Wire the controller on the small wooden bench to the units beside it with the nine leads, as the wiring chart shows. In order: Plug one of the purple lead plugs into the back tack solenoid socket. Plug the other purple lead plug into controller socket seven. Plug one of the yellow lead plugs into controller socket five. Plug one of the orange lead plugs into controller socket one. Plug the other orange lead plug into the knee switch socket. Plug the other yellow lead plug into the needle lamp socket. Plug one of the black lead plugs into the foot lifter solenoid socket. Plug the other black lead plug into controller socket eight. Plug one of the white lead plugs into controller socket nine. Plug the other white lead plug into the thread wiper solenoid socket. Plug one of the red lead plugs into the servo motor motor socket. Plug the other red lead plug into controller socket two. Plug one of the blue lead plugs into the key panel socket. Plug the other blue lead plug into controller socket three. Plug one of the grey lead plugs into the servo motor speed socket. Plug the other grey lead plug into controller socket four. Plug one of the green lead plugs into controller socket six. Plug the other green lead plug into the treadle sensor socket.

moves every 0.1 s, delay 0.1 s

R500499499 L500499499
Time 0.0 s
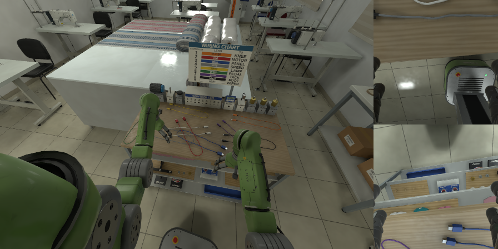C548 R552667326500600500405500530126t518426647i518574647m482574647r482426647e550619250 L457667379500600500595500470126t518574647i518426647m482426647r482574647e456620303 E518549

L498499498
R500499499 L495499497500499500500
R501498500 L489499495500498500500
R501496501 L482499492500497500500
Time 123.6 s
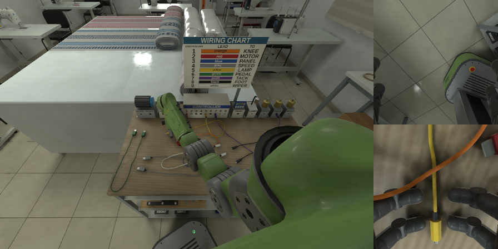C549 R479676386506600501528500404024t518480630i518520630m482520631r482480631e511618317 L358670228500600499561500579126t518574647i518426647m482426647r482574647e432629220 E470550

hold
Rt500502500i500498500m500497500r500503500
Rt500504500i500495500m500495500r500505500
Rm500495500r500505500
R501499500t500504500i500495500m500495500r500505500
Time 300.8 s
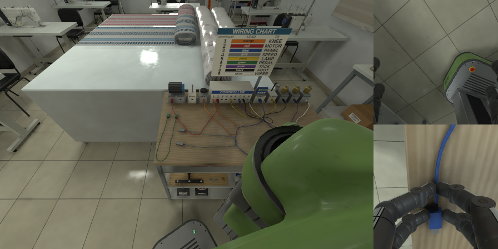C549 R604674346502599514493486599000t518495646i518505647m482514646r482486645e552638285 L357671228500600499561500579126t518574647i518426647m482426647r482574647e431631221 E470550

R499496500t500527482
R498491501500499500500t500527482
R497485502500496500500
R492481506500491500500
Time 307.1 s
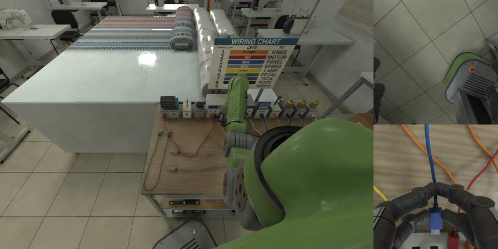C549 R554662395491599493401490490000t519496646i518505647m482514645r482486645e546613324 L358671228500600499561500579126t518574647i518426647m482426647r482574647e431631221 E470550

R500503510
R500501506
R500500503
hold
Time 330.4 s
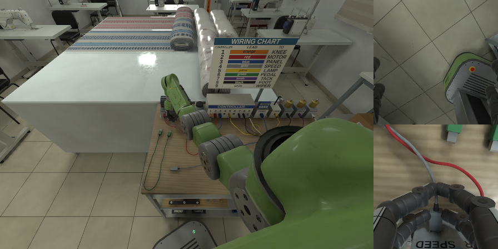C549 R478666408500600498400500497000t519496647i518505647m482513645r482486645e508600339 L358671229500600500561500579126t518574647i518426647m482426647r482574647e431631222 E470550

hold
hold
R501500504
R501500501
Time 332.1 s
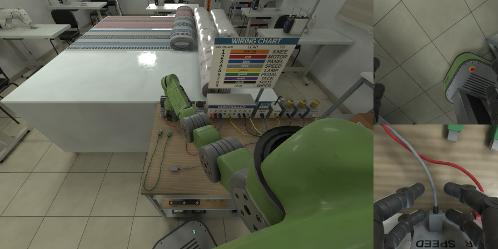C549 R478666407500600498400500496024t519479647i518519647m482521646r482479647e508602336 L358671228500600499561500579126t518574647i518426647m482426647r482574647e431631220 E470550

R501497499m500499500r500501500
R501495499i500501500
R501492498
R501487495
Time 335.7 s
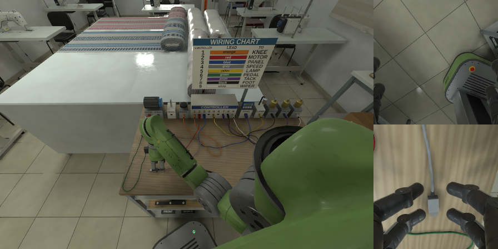C549 R464664329497599486509486401026t519479646i518521647m482521647r482479647e516619284 L356671228499600499561501579126t518574647i518426647m482426647r482574647e427632221 E470550

hold
hold
hold
hold
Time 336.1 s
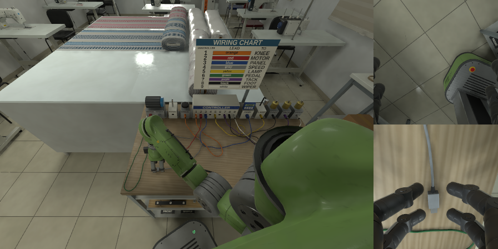C549 R467665329499599486509486401026t519479646i518521647m482521647r482479647e523619284 L359673228501600499561500579126t518574647i518426647m482426647r482574647e434632221 E470550

hold
hold
hold
hold
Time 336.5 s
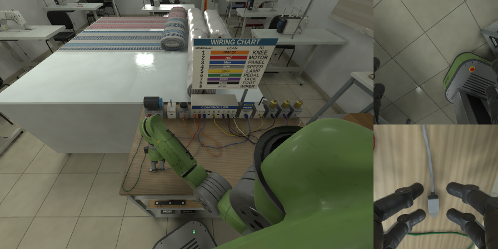C549 R465665329498599486509486401026t519479646i518521647m482521647r482479647e519619284 L357672228500600500561501579126t518574647i518426647m482426647r482574647e430632221 E470550

R500503499
R502508499
R502513499
R501516499
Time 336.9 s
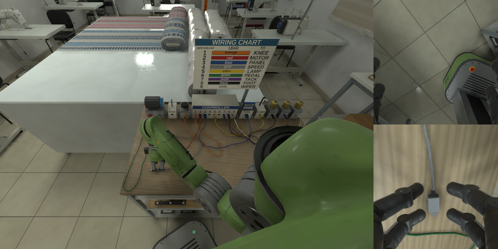C549 R466667329499599486509486401026t519479646i518521647m482521647r482479647e521621284 L358672228500600500561500579126t518574647i518426647m482426647r482574647e432632221 E470550

R500516499
R500514499500500501500
R500508500
R501504500
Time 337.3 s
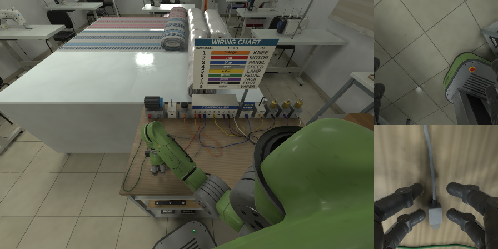C549 R465673328498599485509486401026t519479646i518521647m482521647r482479647e521625284 L358672228500600499561500579126t518574647i518426647m482426647r482574647e431632221 E470550

hold
R502501499
hold
Rt500499501
Rt500501501i500497500m500497500r500503500
Rt500503501i500495500m500495500r500505500
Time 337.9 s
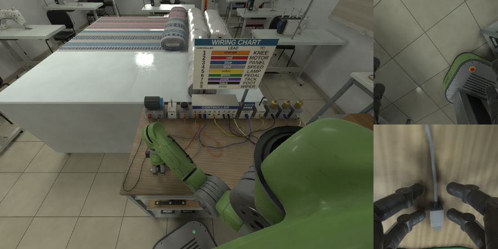C549 R465674329498599486509486401025t519480646i518521647m482521647r482479647e521625284 L358672228500600500561500579126t518574647i518426647m482426647r482574647e431632221 E470550

Rt500504500i500495500
Rt500505500i500495500m500495500r500505500
Rt500505500i500495500m500495500r500505500
Rt500504500i500495500m500495500r500505500
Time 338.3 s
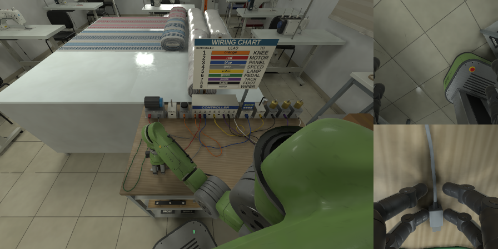C549 R465674329498599486509486401015t519484646i518515647m482516647r482484647e521625284 L358672228500600499561500579126t518574647i518426647m482426647r482574647e431632221 E470550

Rt500504500i500495500m500500499r500500499
Rt500504500i500494499m500501499r500500499
Rt500504500i500494499
Rt500504500i500495500
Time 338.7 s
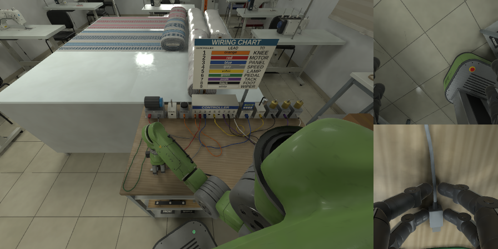C549 R465674328498599486509486401004t519489646i518509646m482517646r482484646e521625284 L358672228500600500561500579126t518574647i518426647m482426647r482574647e431632221 E470550

Rt500504500i500496500
Rt500505500i500495500
Rt500505500i500494500
Rt500506499i500493499
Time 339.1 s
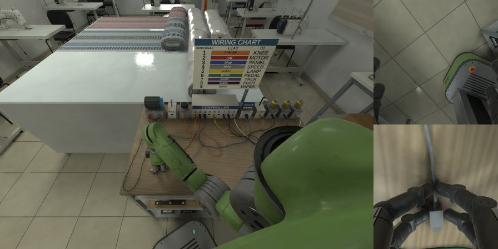C549 R465674329498599486509486401000t519492647i518507648m482517646r482484646e521625284 L358672228500600500561500579126t518574647i518426647m482426647r482574647e431632221 E470550

Rt500503499i500496498
Rt500514493i500481490m500484494r500516494
Rt500524487i500467479m500470485r500530485
Rt500531480i500458468m500461476r500539476
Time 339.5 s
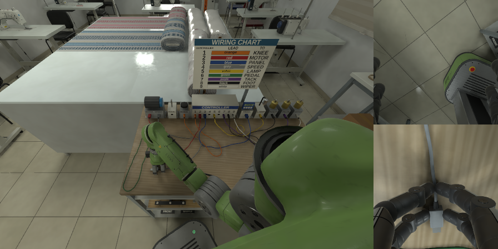C549 R465674328498599486509486401000t519493647i518506648m482515646r482486646e521625284 L358672228500600500561500579126t518574647i518426647m482426647r482574647e431632221 E470550

hold
R501498499t500527482i500461470
R501495500m500463477
R501491501500501500500
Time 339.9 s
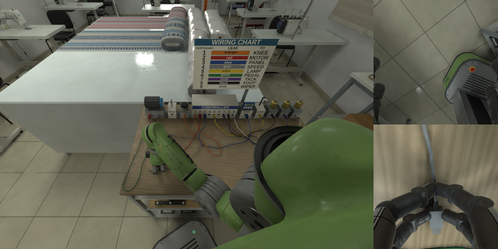C549 R465674328498599486509486401000t519496646i518504647m482514645r482487646e521625284 L358672228500600500561500579126t518574647i518426647m482426647r482574647e431632221 E470550

R503486502500503500500
R508481506501508500500
R514479510500513499500
R522481516500517499500
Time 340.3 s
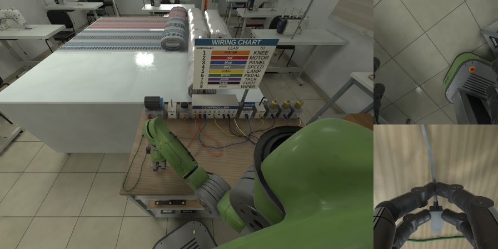C549 R468667330497599487500487401000t519496646i518505647m482514645r482487646e521623284 L358672228500600500561500579126t518574647i518426647m482426647r482574647e431632221 E470550

R528484522500520499500
R533490526500521499500
R536495528500521498500
R537497530500521498500
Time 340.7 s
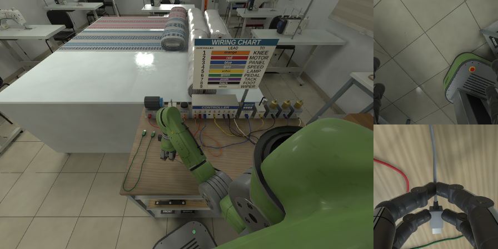C549 R480662341494599488471487405000t519496646i518505647m482514645r482487646e524620286 L358672228500600500561500579126t518574647i518426647m482426647r482574647e431632221 E470550

R537498531500522499500
R538498531500522499500
R537498531500522498500
R537498531500522498500
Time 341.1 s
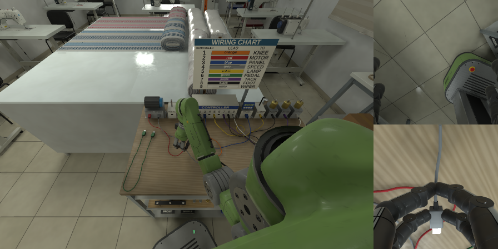C549 R496661354492599489441486421000t519496646i518505647m482514645r482487646e527620291 L358672228500600500561500579126t518574647i518426647m482426647r482574647e431632221 E470550

R536498531500521498500
R536498532500522498500
R536498532500522499500
R536498532500522499500
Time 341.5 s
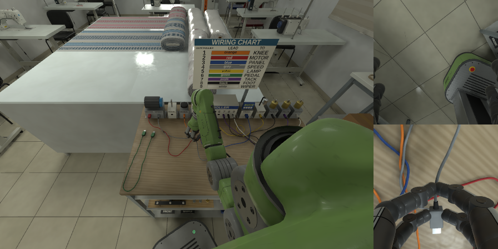C549 R512660369490599491418487445000t519496646i518505647m482514645r482487646e530619300 L358672228500600500561500579126t518574647i518426647m482426647r482574647e431632221 E470550

R536498532500522499500
R535497532500521499500
R534498532500520499500
R529501531501518499500
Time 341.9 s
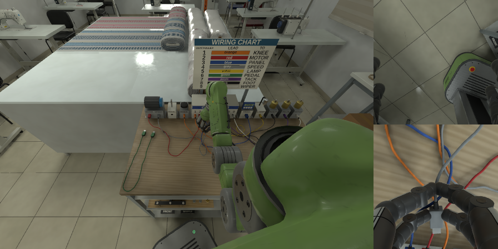C549 R527660383489599493404487475000t519496646i518505647m482514645r482487646e535618312 L358672228500600500561500579126t518574647i518426647m482426647r482574647e431632221 E470550

R523505529501515499500
R515509526501510499500
R508511523501505499500
R503511518
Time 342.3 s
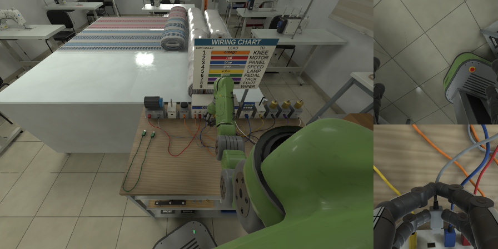C549 R536663396489599494401488494000t519496646i518505647m482514645r482487646e539617323 L358672228500600500561500579126t518574647i518426647m482426647r482574647e431632220 E470550

R500508513
R499504507501500500500
R499501503
hold
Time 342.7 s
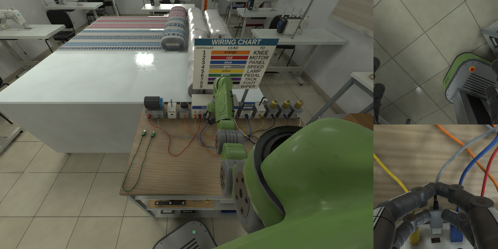C549 R536666401489599494401489495000t519496646i518505647m482514645r482487646e539615328 L358672228500600499561500579126t518574647i518426647m482426647r482574647e431632220 E470550

hold
hold
R500500500
hold
R500499499
